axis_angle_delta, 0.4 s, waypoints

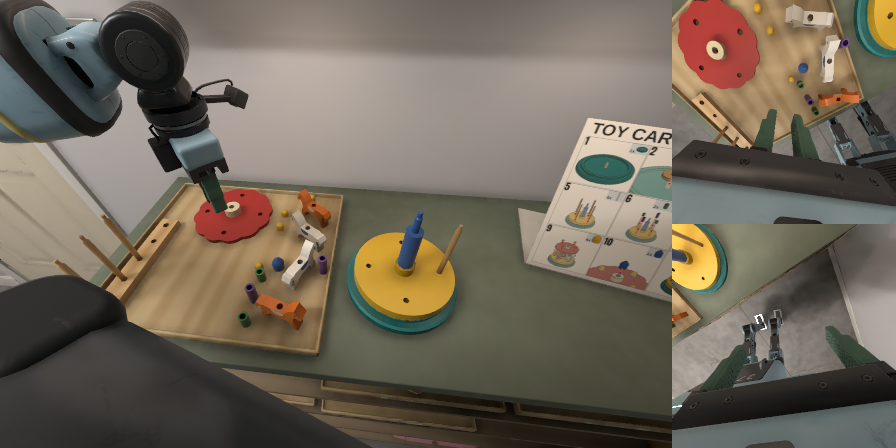R 300 -246 364, 0 0 -100, 0 -100 0, 110. L 405 337 207, 1 -1 -100, -49 -87 0, 22. Base. Head 23 46. Camera 176 32 489, 64 27 -72, 39 -92 0

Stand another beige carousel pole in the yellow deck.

right position: 0.0 0.0 0.0
left position: -4.6 13.9 -1.5; rotation: 0.77 0.63 -0.05 0.5
